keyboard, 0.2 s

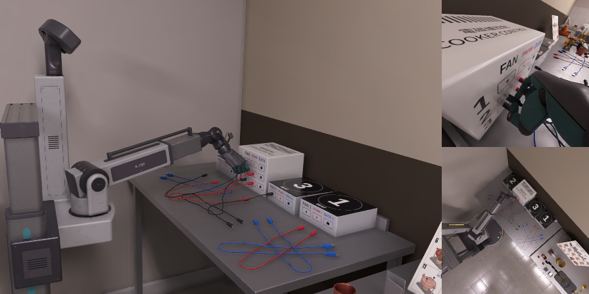R 124 608 1964, 29 90 34, 69 5 -73, 0, tips 17 36 104, 20 57 102, 7 32 69, -8 28 64, -17 31 56. Base. Camera 683, 1 24 97, 100 -3 0

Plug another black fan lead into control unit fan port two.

> a4 f1 s2
